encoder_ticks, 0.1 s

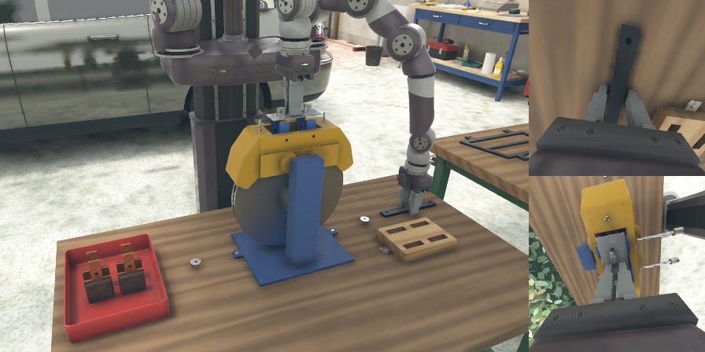R joints -31 12 37 95 1 35 -60, 373 5 1083, 1 2 -100, -100 -1 -1, 11. L joints 40 80 36 52 1 11 -131, 347 430 713, 1 0 -100, 100 0 1, 36. Torso joints 846. Base. Camera 1196 -398 1377, -82 33 -46, 37 93 1
1693,2179,2467,3132,2063,2450,1361,11,2506,2956,2462,2642,2058,2176,559,36,846,0,0,2048

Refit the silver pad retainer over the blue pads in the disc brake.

1709,2179,2483,3139,2110,2412,1306,0,2505,2956,2462,2642,2057,2177,559,36,846,0,0,2048
